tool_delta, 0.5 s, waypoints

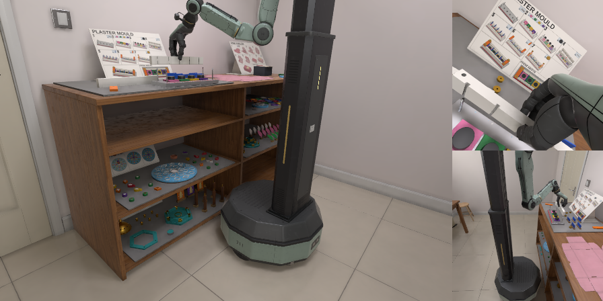R -252 18 1452, -1 100 0, -70 -1 72, 15, tips 20 39 148, 30 73 150, 8 73 150, -14 52 67. Base. Camera 1045, 1 35 94, 100 -2 0

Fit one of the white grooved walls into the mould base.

R483493505500499500486t503527490i498486495m499487494r500499501
